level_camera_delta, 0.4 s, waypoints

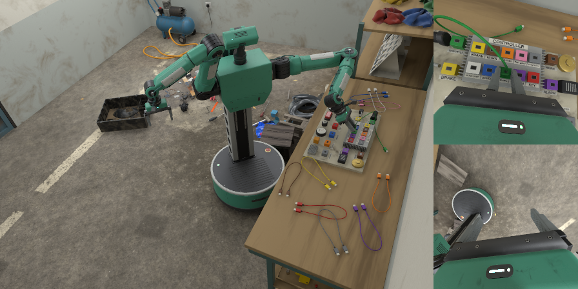R -450 1183 1488, 0 100 0, -96 0 -28, 110. L 609 1387 1515, 56 77 -31, -48 0 -88, 24. Base. Camera 1471, -8 68 73, 99 12 0

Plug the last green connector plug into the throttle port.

R500500500500500500500 L481436511502505504500 B500500500
